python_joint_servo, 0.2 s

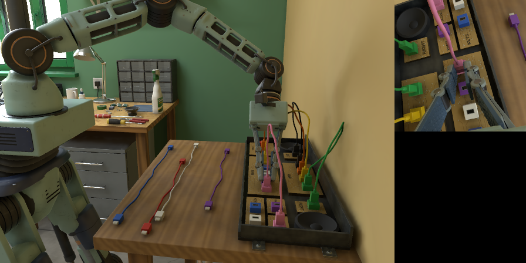R joints -41 68 -39 72 2 59 109, 606 39 54, 1 -59 -81, -100 -1 -1, 15. Torso joints 422. Base. Camera 567 -712 384, -17 94 -29, 98 17 -1
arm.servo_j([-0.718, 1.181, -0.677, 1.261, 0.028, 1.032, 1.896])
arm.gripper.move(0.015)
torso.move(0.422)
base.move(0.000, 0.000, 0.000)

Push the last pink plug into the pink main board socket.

arm.servo_j([-0.712, 1.179, -0.673, 1.261, 0.030, 1.035, 1.888])
arm.gripper.move(0.030)
